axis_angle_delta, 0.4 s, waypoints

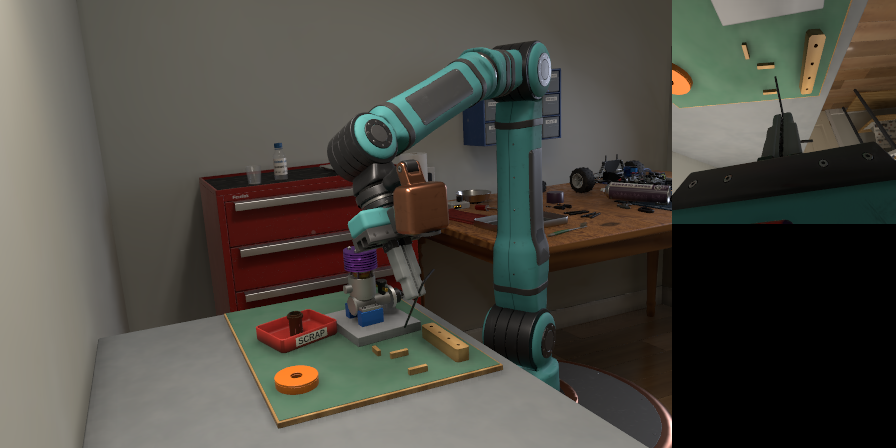R 491 376 114, -11 48 -87, -97 -22 -1, 2. Camera 803 1072 372, -28 -94 -20, -95 30 -8

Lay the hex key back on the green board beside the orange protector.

position: 5.1 -0.8 -3.1; rotation: -0.76 -0.32 0.57 33.6; gripper: 0.0
